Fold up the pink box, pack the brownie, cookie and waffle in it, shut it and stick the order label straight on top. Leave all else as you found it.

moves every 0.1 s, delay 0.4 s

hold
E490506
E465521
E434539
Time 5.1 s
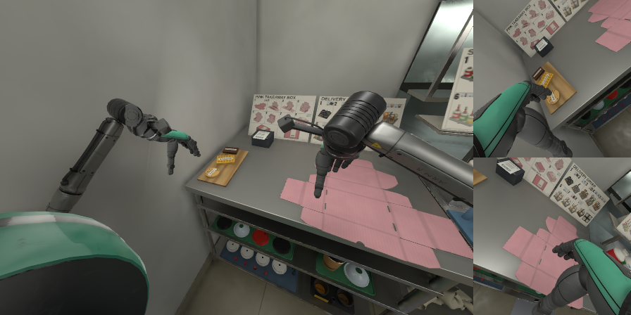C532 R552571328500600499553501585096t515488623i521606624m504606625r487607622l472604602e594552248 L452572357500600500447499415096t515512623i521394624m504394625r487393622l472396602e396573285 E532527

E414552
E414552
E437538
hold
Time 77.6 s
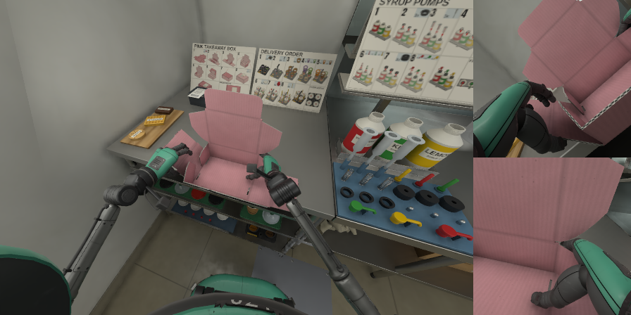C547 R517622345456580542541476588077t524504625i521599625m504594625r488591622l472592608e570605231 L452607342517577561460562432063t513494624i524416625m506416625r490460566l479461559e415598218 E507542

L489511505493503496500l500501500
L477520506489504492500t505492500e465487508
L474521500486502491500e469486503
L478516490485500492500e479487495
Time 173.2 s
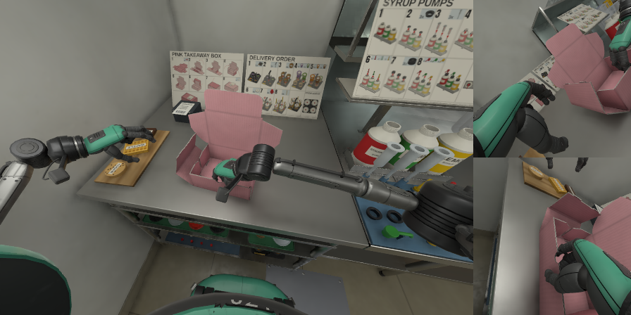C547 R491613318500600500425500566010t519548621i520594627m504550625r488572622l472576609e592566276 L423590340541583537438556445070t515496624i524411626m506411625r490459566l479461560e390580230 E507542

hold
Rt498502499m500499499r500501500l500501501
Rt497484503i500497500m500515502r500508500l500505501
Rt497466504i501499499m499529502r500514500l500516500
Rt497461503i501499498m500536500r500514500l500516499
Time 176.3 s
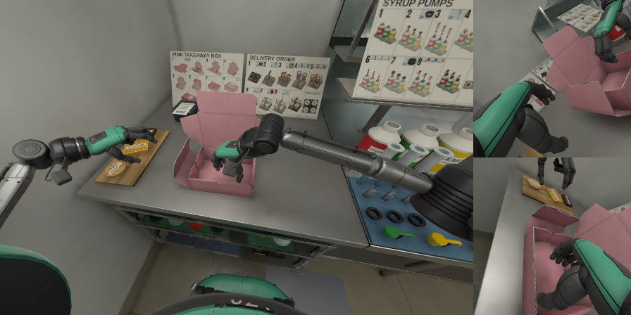C547 R494599325500600499419501559062t515509624i521585625m504586625r488587622l472587609e593559279 L424591340541583538439556444070t515496624i524411626m506411625r490459566l479461560e391581230 E507542

R502530501 L508507500500499500500
R501523501 L508508500500499500500
R501517500 L508507500500499500500
R501509501 L506504500
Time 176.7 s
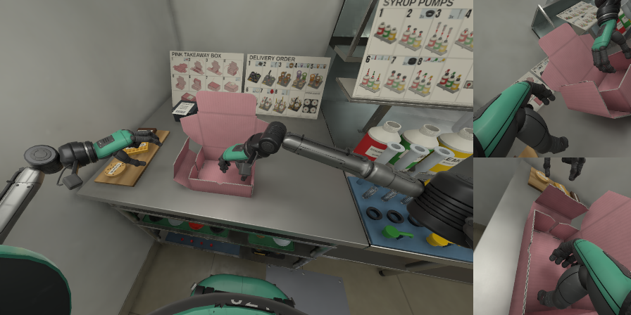C547 R497612331500600499415501552059t515510624i521584625m504585625r488585622l472587609e592563277 L428594339541583538439556443070t515496624i524411626m506411625r490459566l479461560e392582228 E507542

R501504501
hold
hold
hold
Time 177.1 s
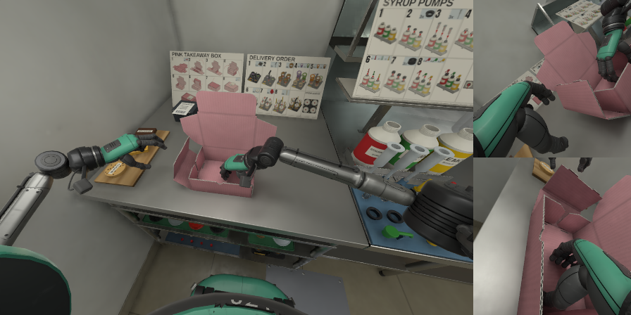C547 R498622331500600499415500552060t515510624i521584625m504585625r488585622l472587610e592567276 L430597339540583539440556443070t515496624i524411626m506411625r490459566l479461560e393583227 E507542

hold
R501504501
R501507501
R502509500
R502511500
R502513500
R503514500t500501500i501501500
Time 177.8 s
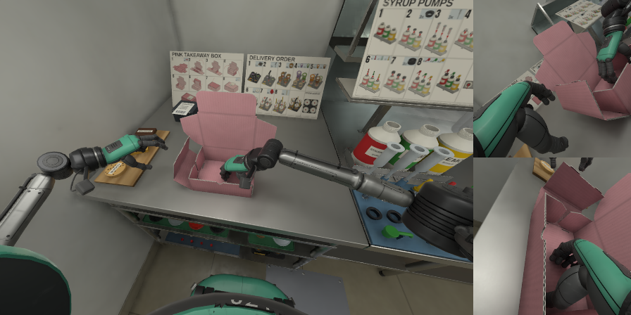C547 R497623331500600500415500553060t515509624i521584625m504584625r488585622l472587610e591567276 L431597339540583539440556443070t515496624i524411626m506411625r490459566l479461560e393583227 E507542

Rm499502501
Ri501502501
Rt500502501m499503501
hold
Rt500503501 L501504503
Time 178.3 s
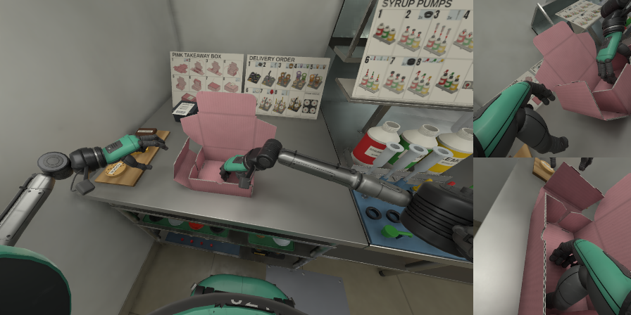C547 R497623332500600500415500553060t515508624i521583625m504583625r488585622l472587610e591567277 L431597339540583539440556443070t515496624i524411626m506411625r490459566l479461560e393583228 E507542

R503515500i501502500 L500518505503503496500
Ri501503500 L501531506507506492500
L508531505507509491500
Rm500503501 L516523504506511492500
L525511502504513494500
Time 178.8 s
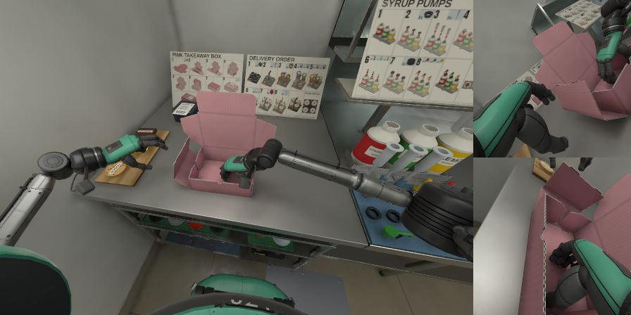C547 R497623332500600500415500553060t515509624i521583626m504584625r488585622l472587610e591567277 L431598339540583539440556443070t515496624i524411626m506411625r490459566l479461560e394584228 E507542

L532501501502514496500
Rt499503500m500503501 L532497501501514498500
Ri500503500 L530496501501514498500e500499517
L528496501500513498500
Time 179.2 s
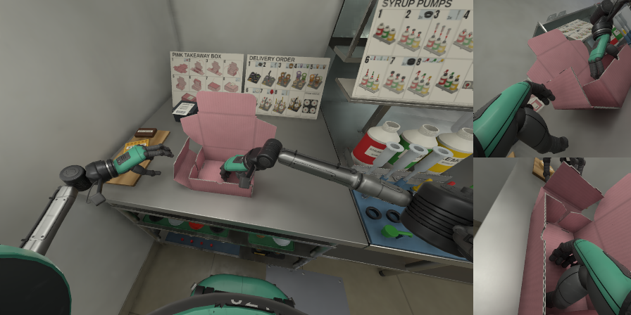C547 R497623332500600500415500553060t515509625i521583626m504584625r488585622l472587610e591567277 L434608340555573541442569456070t515496624i524411626m506411625r490459566l479461560e403592232 E507542

Ri500503500 L526496502500512498500
L525496503500511499500
L525496503500511501500i501501499
Rt499504500i500504499m501503501 L522498502499509505500
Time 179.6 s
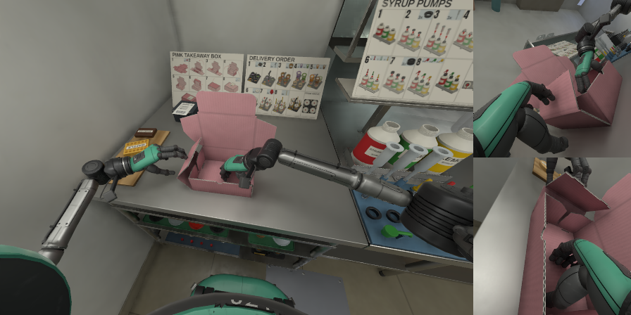C547 R497623332500600500415500553060t515509624i521584626m504584625r488585622l472587610e591567277 L448607339566569531438573471070t515496624i523410626m506411625r490459566l479461560e405593239 E507542

L518499502498507509500
Ri500502500 L515501502497505513500
Ri500498500 L512503503496504516500
L509504503496503517500i499500501
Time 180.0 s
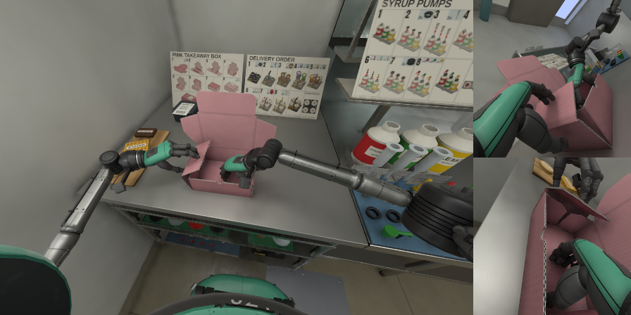C547 R497623332500600500415500553061t515509624i521584626m504584625r488585622l472587610e591567277 L459605339571568519435574483070t515496624i524411625m506411625r490459566l479461560e406593248 E507542

Ri500497500 L507504503497503516500t500499501
Rm500504501 L505503503498502510500t500499500
Rt499505500
L501502502
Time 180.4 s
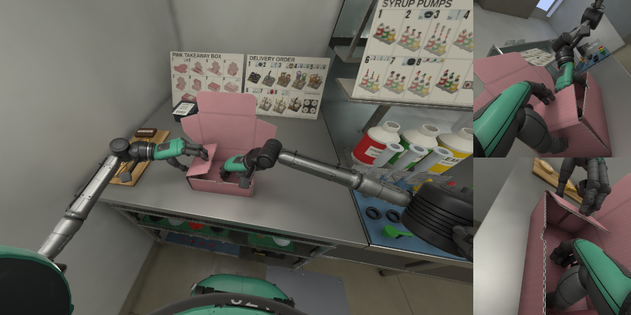C547 R497623332500600500415500553062t515508624i521587625m504584625r488585622l472587610e591567277 L465605338559580510421560486070t515497624i524411625m507411625r490459566l479461560e404590254 E507542

Lm500499500
hold
hold
Rm501504502 L501503504
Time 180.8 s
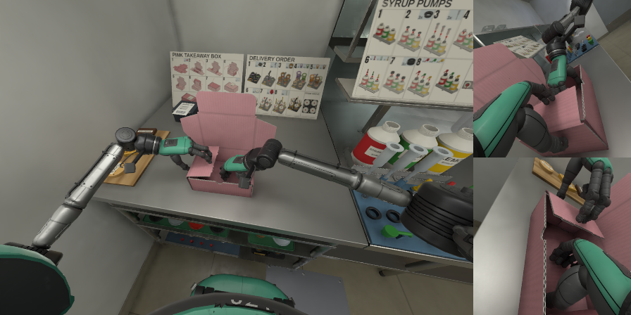C547 R497623332500600500415500553061t515509624i521584625m504584625r488585622l472587610e591567277 L466606338546588506412547487070t515496624i523411626m506411625r490459566l479461560e401586258 E507542

Rt498505501i500500501 Li501500500
L501502504m500501500
hold
Rt498505500
Rt499503500i500501500m500502501
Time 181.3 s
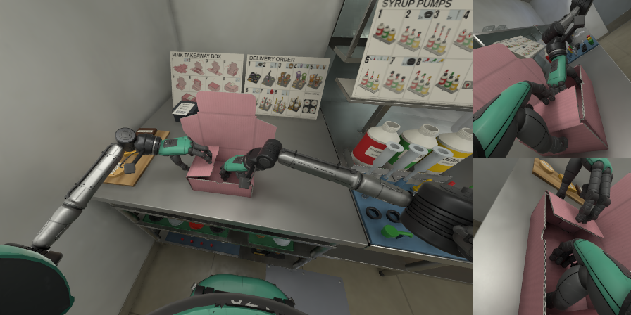C547 R497623332500600500415500553061t515509624i521584625m504584625r488585622l472587610e591567277 L466606338547588506413547487070t515496624i523411626m506410625r490459566l479461560e401586258 E507542

Rt500505500i500499500m500499500 L501503503500500501500t500494500i500504500m500505500
Rt500509499i500496499m500498499 L500505502500501503500
L500505502499501505500t500499500i499504500m500505500
Rm500498500 L500505502499501506500i500504500m500505500
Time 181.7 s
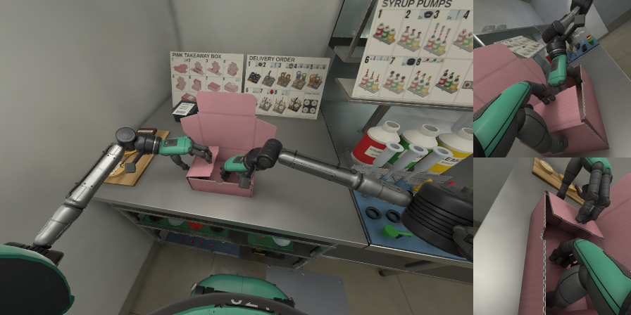C547 R497623332500600500415500553060t515509625i521584626m504584626r488585622l472587610e591567277 L466606339547588506413547487070t515496624i524411626m506410625r490459566l479461560e402586258 E507542

R503515500t500508500i500497500m500499500 L500505502499502506500i500504500m500505500
Rt500506500i500498500 L500505502499502507500i500504500m500505500
Rt500505500m500500501 L501505502499502510500i500505500m500505500
Rt500504500i500499500 L502506502498502513500i500505500m500505500
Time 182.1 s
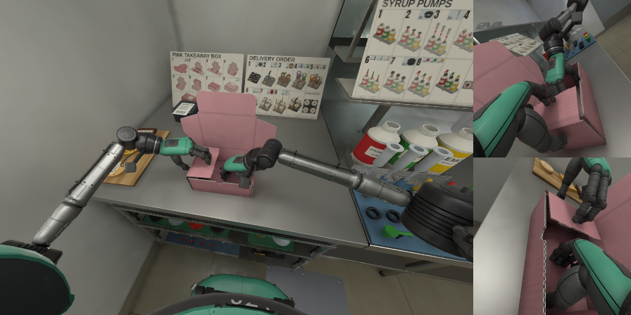C547 R497623331500600500415500553060t515508624i521584625m504583625r488585622l472587610e591567277 L465608338542590506410543488063t515493624i524415626m506415625r490459566l479461560e401586258 E507542

Rm500501501 L502507502498501515500i500505500m500505500
Rt500504501 L501509502498501516500i500506500
Rt500503501 L500510502498501516500t500498500i500501500m500501500
L499510501498502513500t500491500i499503499m500503499r500500499l500500499
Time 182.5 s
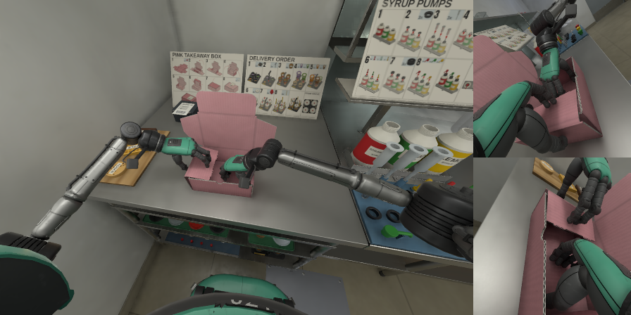C547 R497623332500600500415500553061t515508624i521584625m504583625r488585622l472587610e591567277 L465609338531595504405531491059t515494624i524421626m506419625r490459566l479461560e400583261 E507542

L499509501498502510500t500491500r500500498l500500498
L498509501498501508500r500500497l500500498
L497508501499501506500l500500498
L497505502499502503500t500496500i500506500m500506500
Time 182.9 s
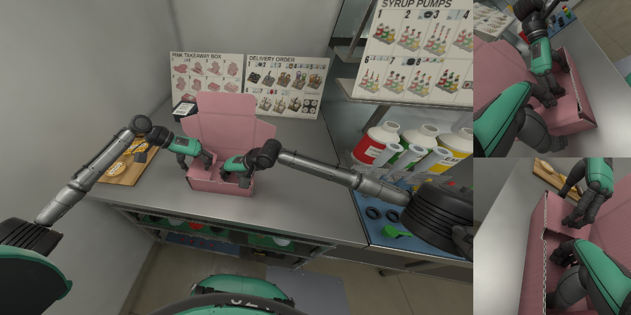C547 R497623332500600500415500553060t515508624i521584625m504583625r488585622l472587610e591567277 L464611338510599502401510492056t515493624i524424626m506419625r490459566l479461560e400580266 E507542

L498503502t500496500m500506500
L498502502500501500500t500496500i500506500m500506500r500500499
L497502502500501500500t500496500i500506500m500506500
L496502502t500496499i500506499m500506499
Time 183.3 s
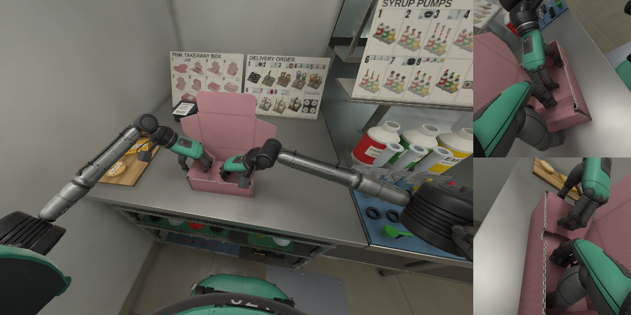C547 R497623332500600500415500553060t515508624i521583625m504583625r488585622l472587610e591567277 L463613337500600501400500494047t515485624i523425625m506420625r490460563l479461557e400579269 E507542

L496502503t500496499i500507499m500506499
L497502503t500496500i500507499m500506499
Rt500502500 L497502503
L497501502t500498500i499506499m500505499
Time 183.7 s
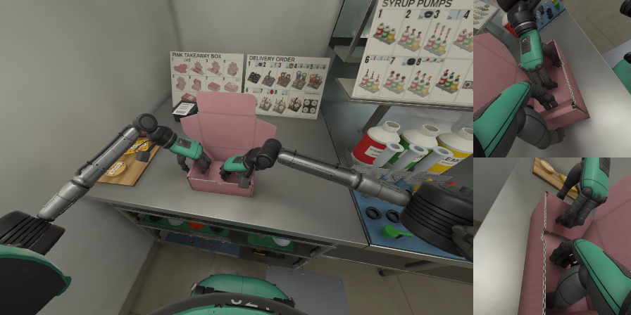C547 R497623332500600500415500553060t515508624i521583625m504583625r488585622l472587610e591567277 L462613337500600500400500496038t515480624i523429626m506425625r490460563l479461557e400579269 E507542

L498501502t500497499i499507499m500506499
Lt500496499i499507499m500506499l500499499
Lt500495499i499508499m500506499r500499499
Lt500494499i499508498m500507498
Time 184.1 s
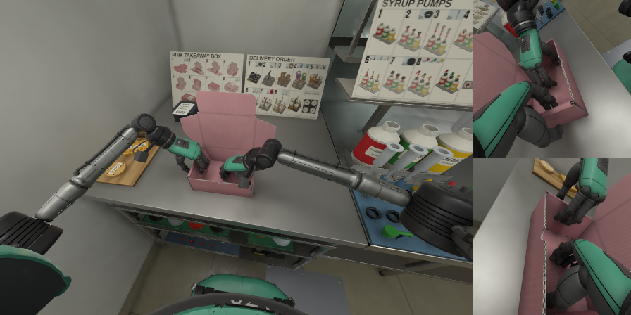C547 R497623332500600500415500553060t515508624i521583625m504583625r488585622l472587610e590567277 L460613337500600500400500496030t516476624i524432625m506429625r490460563l479461557e400578268 E507542

Lt500494499i499508498m500507498r500499499l500500499
Lt500494499i499509498m500507498
L499501503t500494499i499509498m500508498r499500499l500500499
Lt501494499i499510498m500509498r499500499
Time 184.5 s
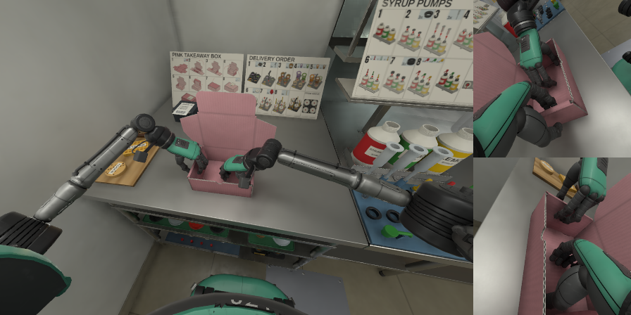C547 R497623331500600500415500552060t515508624i521583625m504582625r488585622l472587610e591567277 L460613337500600500400500496021t516471623i523436626m506432625r490459562l479460556e399578268 E507542

Lt501494499i499511497m500510498r500500499l500500499
L499501503t501493498i499512497m499510497r500500499
L501502503t501492497i498512496m499511496
L502502503t501490497r500500499l501499499
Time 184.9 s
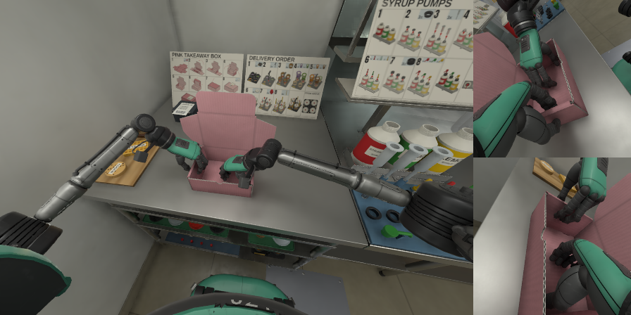C547 R497623331500600500415500552060t515508624i521583625m504583625r488585622l472587610e590567277 L460613337500600500400500496012t516464622i523438626m506435625r490459561l478460555e399578268 E507542

L503502503t501488496i498511496
L503502503500500499500t502485495i498513496m500511496r500499499
L501502503500500495500t502483494r500499499
L499502503500500491500t502481493i498512496m499511496l500500499
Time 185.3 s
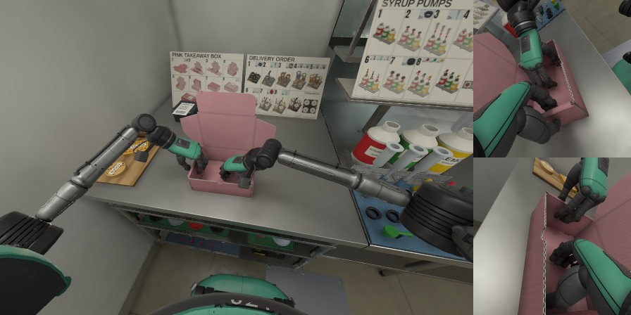C547 R497623332500600500415500552060t515508624i521583625m504583625r488585622l472587610e590567277 L461613337500600500400500496010t516464622i523441626m506437625r490459560l478460554e400578268 E507542

L498502502500500490500t502479492i498512496m499511496r500500499
L499502502500500490500t502479491i498513495m499512495
L499502503500500491500t503478491i498513495m499512495r500500499l500500499
L499502503500500491500t503478490m499513494r500499498
